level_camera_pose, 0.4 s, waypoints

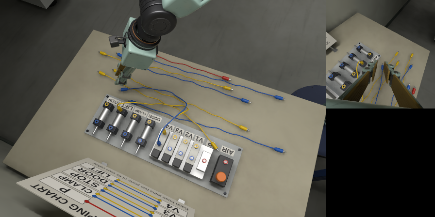R -211 689 411, -49 87 0, -3 -1 100, 27. Camera 839, -7 92 37, 100 8 0
R447672353451587500497499600027

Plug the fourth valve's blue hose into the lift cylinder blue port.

R444694357452588496492500600027
